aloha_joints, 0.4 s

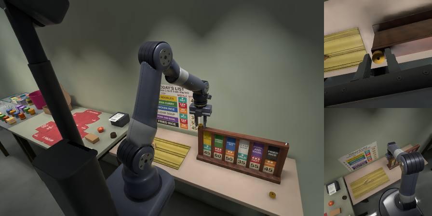R joints 16 30 92 0 57 161, 472 -119 225, 0 -1 -100, 5 -100 1, 33. Torso joints 528. Base. Camera -293 -367 764, 75 48 -46, 49 -87 -11
[0.280, 0.532, 1.602, -0.005, 1.001, 2.811, 0.30, 0.528, 0.000, 0.000, 0.000]

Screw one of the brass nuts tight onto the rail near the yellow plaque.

[0.282, 0.531, 1.603, -0.003, 1.000, 2.512, 0.41, 0.528, 0.000, 0.000, 0.000]
